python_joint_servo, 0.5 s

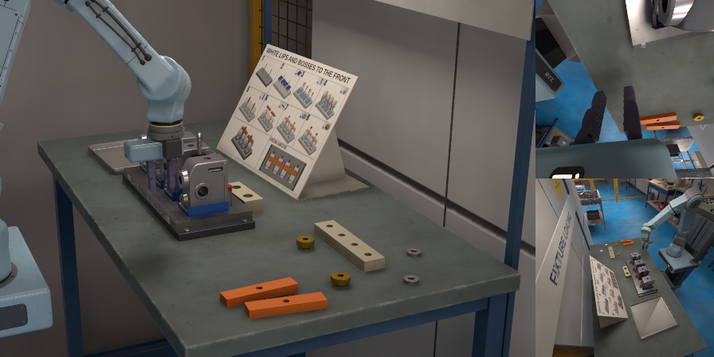R joints -37 21 -48 127 11 48 50, 433 -21 133, 0 0 -100, 100 -1 0, 26. Torso joints 522. Base. Camera -64 -1547 707, 40 86 -33, 91 -42 0
arm.servo_j([-0.643, 0.363, -0.843, 2.210, 0.189, 0.842, 0.877])
arm.gripper.move(0.026)
torso.move(0.522)
base.move(0.000, 0.000, 0.000)

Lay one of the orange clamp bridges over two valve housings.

arm.servo_j([-0.645, 0.363, -0.843, 2.209, 0.188, 0.842, 0.879])
base.move(-0.001, -0.112, 0.000)
